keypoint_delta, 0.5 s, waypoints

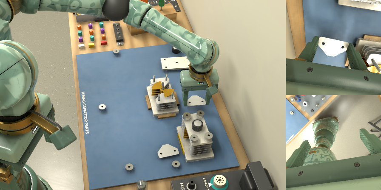R -178 556 362, -1 100 0, -30 0 -95, 110. L 172 956 865, 1 100 0, -100 1 -9, 61. Base. Camera 1864, 0 73 68, 100 0 0

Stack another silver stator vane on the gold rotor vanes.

R499500500501500500501500500 L429420479509501497488501505 B500500500
